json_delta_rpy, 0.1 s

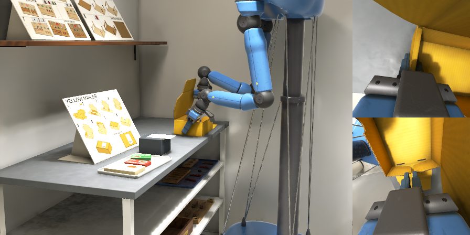R 399 -91 102, 6 2 -100, 100 0 6, 10. L 419 146 32, 53 1 -85, 1 -100 -1, 13. Base. Camera -305 2378 492, 32 -93 -16, -94 -33 0

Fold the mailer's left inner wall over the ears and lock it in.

{"right": {"position": {"x": -1.4, "y": 0.8, "z": 3.0}, "rotation": {"roll": 1.2, "pitch": -0.9, "yaw": -3.8}, "grip": 0.00}, "left": {"position": {"x": -0.2, "y": -0.2, "z": -2.4}, "grip": 0.04}}
